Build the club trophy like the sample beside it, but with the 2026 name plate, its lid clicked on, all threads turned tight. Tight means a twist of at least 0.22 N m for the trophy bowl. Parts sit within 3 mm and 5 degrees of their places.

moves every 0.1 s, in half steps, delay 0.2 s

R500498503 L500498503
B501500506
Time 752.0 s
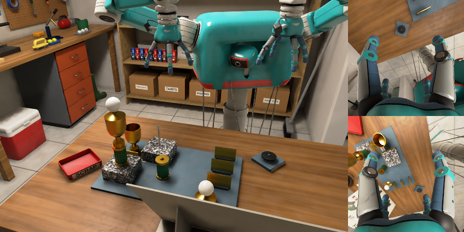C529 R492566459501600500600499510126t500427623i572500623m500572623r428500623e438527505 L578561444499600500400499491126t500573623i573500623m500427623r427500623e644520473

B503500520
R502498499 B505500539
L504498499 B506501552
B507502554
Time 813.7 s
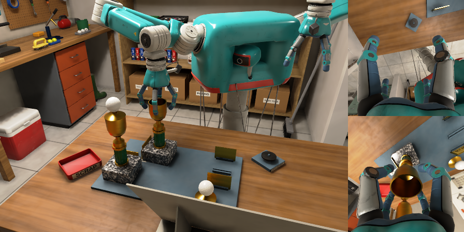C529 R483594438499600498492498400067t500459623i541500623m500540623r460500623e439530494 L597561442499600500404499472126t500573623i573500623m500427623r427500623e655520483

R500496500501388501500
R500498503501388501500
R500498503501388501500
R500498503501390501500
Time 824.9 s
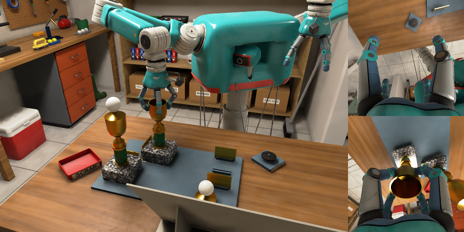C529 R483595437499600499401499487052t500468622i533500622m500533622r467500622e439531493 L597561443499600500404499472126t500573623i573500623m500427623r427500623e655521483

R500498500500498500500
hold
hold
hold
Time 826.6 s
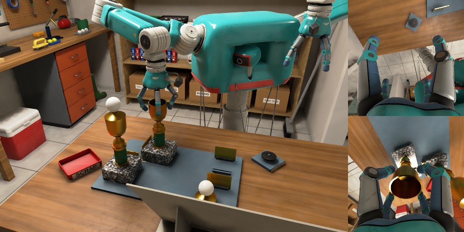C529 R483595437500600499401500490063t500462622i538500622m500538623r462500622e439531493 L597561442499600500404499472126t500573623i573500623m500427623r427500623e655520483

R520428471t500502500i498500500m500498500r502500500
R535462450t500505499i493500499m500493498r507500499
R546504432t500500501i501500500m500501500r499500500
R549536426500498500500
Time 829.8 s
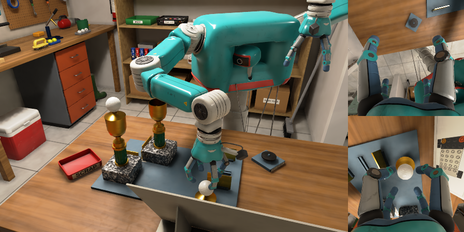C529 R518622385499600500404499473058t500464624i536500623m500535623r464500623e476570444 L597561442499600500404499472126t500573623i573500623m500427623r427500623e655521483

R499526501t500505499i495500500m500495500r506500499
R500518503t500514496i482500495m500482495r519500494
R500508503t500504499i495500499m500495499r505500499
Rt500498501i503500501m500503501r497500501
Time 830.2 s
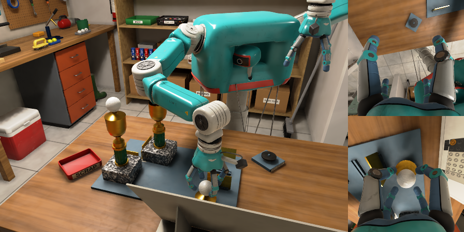C529 R519629385499600500404499473053t500467624i534500623m500533623r467500623e477573444 L597561442499600500404499472126t500573623i573500623m500427623r427500623e655521483

Rt500494502m500507502r492500503
Rt500509497i487500496m500487496r513500496
Rt500523490i469500485m500469485r531500485
Rt500502501i499500501m500499501r502500501
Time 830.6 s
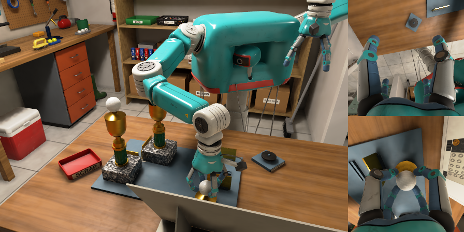C529 R519631385499600500404499473048t500469623i531500623m500531623r470500623e477574444 L597561442499600500404499472126t500573623i573500623m500427623r427500623e655521483

Rt500505499i492500498m500492498r508500498
Rt500516493i476500489m500476489r524500489
R501498501501500499500t500527485i463500476m500463476r537500476
R500484500t500527484i463500475m500463475r537500475
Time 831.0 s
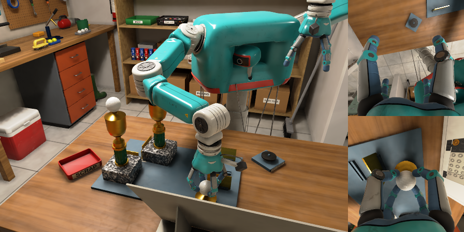C529 R519631385499600500404499473039t500474623i526500622m500526622r474500622e477574444 L597561442499600500404499472126t500573623i573500623m500427623r427500623e655521483

R499458501t500526485i464500476
R495426507m500464476
R491404516
R481394527e465448512
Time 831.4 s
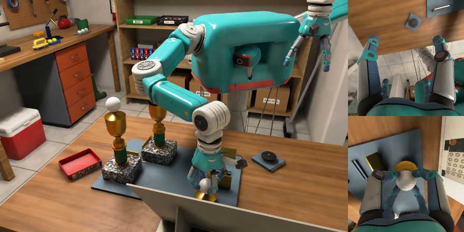C529 R519627385500600500404500473035t500475622i525500622m500524622r476500622e477573444 L597561442499600500404499472126t500573623i573500623m500427623r427500623e655521483

R472402541e455450522
R464408553e446452530
R457418566500500500500
R451426571
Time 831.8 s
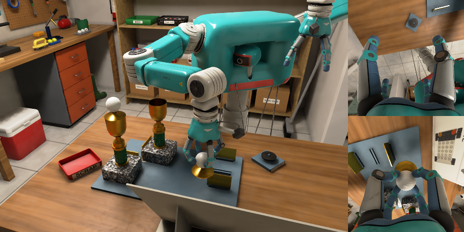C529 R516609389500600500404500473035t500475622i525500622m500524622r476500622e470563446 L597561442499600500404499472126t500573623i573500623m500427623r427500623e655520483

R451426574
R452432575
R449432575
R449432575
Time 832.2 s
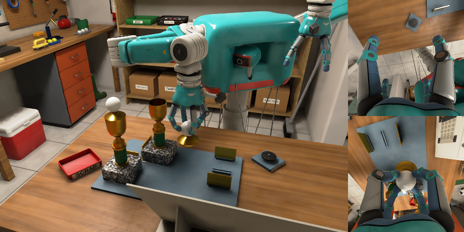C529 R505591405500600499404500473035t500475622i525500622m500524622r476500622e456553456 L597561442499600500404499472126t500573623i573500623m500427623r427500623e655521483

R449432575
R449436575
R450444577
R455468570
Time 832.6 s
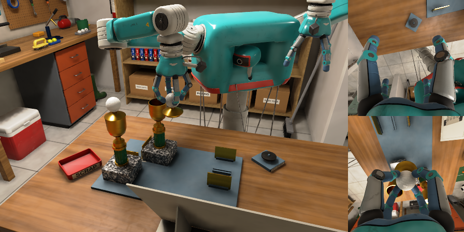C529 R494577422500600500404500473035t500475622i525500622m500524622r476500622e445543471 L597561442499600501404499472126t500573623i573500623m500427623r427500623e655521483

R464502553
R478520533
R491524514
R497518503
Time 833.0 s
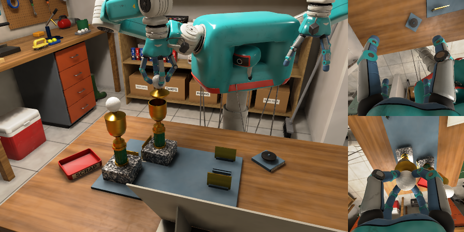C529 R485571436500600500404500473035t500475622i525500622m500524622r476500622e439532490 L597561443499600500404499472126t500573623i573500623m500427623r427500623e655521483

R500508500
R500502500
hold
hold
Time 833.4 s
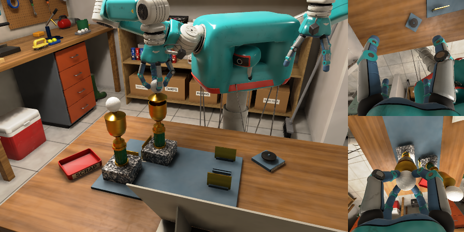C529 R483575438500600500404500473035t500475622i525500622m500524622r476500622e439530494 L597561442499600500404499472126t500573623i573500623m500427623r427500623e655521483

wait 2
R500498503
R500502503
R498506504
R498508504
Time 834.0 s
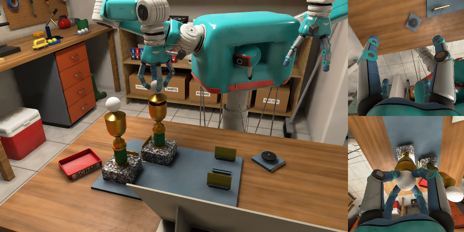C529 R483576437500600500404500473035t500475622i525500622m500524622r476500622e439530494 L597561442499600500404499472126t500573623i573500623m500427623r427500623e655521483

R500508503
R499508501
R499508501
R500508503
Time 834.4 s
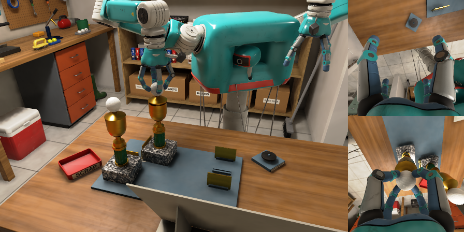C529 R483578438500600500404500473035t500475622i525500622m500524622r476500622e439530494 L597561442499600500404499472126t500573623i573500623m500427623r427500623e655521483

R500508503
R500512503
R500516503
R499520501
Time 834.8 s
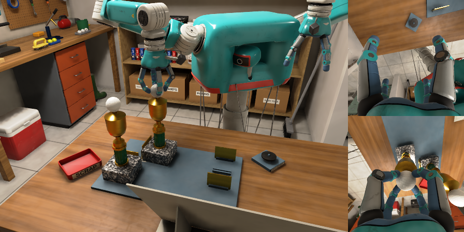C529 R483580438500600499404500473035t500475622i525500622m500524622r476500622e439530495 L597561443499600500404499472126t500573623i573500623m500427623r427500623e655521483

R500524503
R501528501
R501532501
R499498499
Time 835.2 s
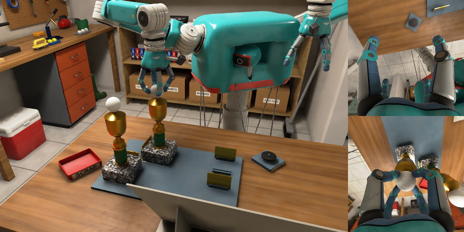C529 R483580438500600499404499473035t500476621i525500621m500525622r476500621e439529495 L597561443499600500404499472126t500573623i573500623m500427623r427500623e655521483

R499498499503500500500
R500502500
hold
hold
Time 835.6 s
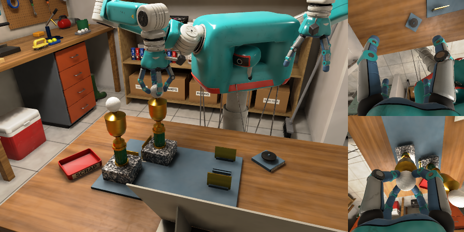C529 R483580438500600500404500473035t500475621i525500621m500524621r476500621e439530494 L597561443499600500404499472126t500573623i573500623m500427623r427500623e655521483

hold
R501496501
R501492501
hold
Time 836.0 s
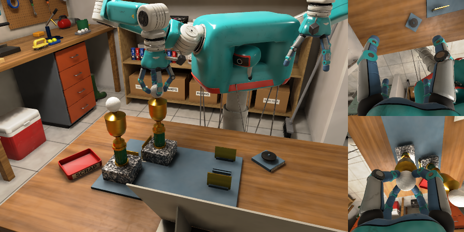C529 R483580438500600499404499473035t500475621i525500621m500524621r476500621e439530495 L597561443499600500404499472126t500573623i573500623m500427623r427500623e655521483

R501492501500500500500
hold
hold
R500496503
hold
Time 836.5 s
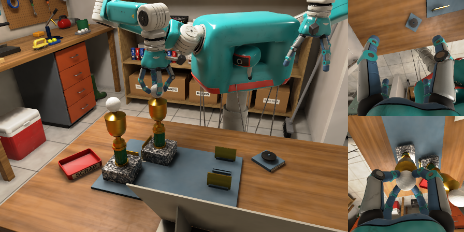C529 R483580438499600500404499473035t500476621i525500621m500524622r476500622e439530494 L597561442499600500404500472126t500573623i573500623m500427623r427500623e655521483

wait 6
R500498503t500519491i473500486m500473486r527500485
Rt500506498i491500497m500491497r509500497
Rt500499500i501500500m500501500r499500500
Rt500498500i502500500m500502500r498500500
Rt500498500i502500500m500502500r498500500
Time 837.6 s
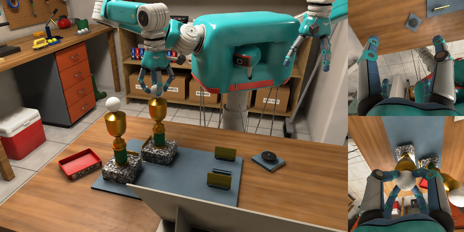C529 R483580438499600500404499473037t500475622i526500622m500525622r475500622e439530495 L597561442499600500404499472126t500573623i573500623m500427623r427500623e655521483

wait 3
R500490500t500496500i504500500m500505500r495500500
R500464500t500488501i512500501m500512501r487500501
R505440503t500488501m500512501r487500501
R529432512t500491501i509500501m500509501
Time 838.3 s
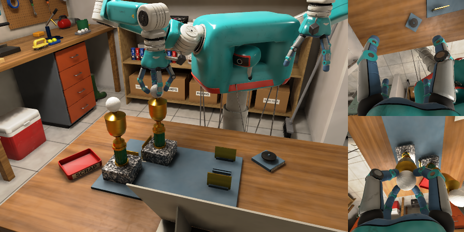C529 R483579438499600500404499473044t500471622i529500622m500529622r472500622e439530494 L597561442499600500404499472126t500573623i573500623m500427623r427500623e655521483

R557438522i505500500m500505500r495500500
R580460533t500498500
R593482538
R587492537501500499500e530524425
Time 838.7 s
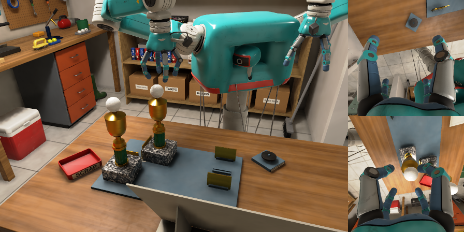C529 R488568440500600500404499473066t500460623i540500623m500540623r460500623e440533488 L597561443499600500404499472126t500573623i573500623m500427623r427500623e655521483

R575494532e532504442
R558496526e529494458
R541496519e523492472
R522498510e512494487
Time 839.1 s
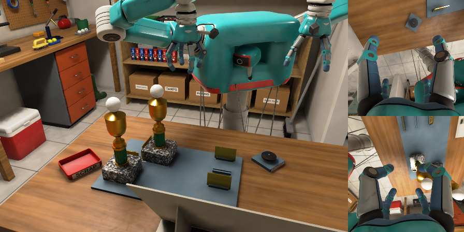C529 R506564447499600500404499473069t500459623i541500623m500541623r459500623e446537473 L597561442499600500404499472126t500573623i573500623m500427623r427500623e655521483

R505498503
hold
hold
hold
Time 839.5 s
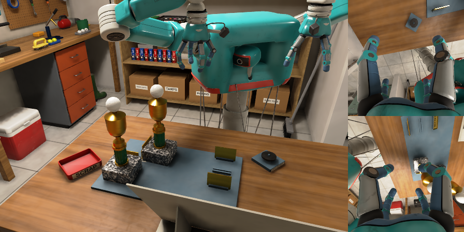C529 R514564450500600500404500473069t500459623i542500623m500541623r459500623e449536469 L597561442499600500404499472126t500573623i573500623m500427623r427500623e655521483

hold
hold
R500498500
hold
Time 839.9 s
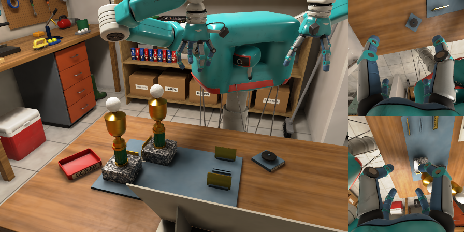C529 R513564450500600500404500473069t500459623i542500623m500541623r459500623e449536469 L597561442499600500404499472126t500573623i573500623m500427623r427500623e655521483

hold
hold
hold
hold
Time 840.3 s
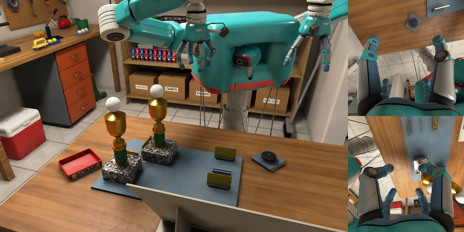C529 R514564450500600500404500473069t500459623i542500623m500541623r459500623e449536469 L597561442499600500404499472126t500573623i573500623m500427623r427500623e655521483

done
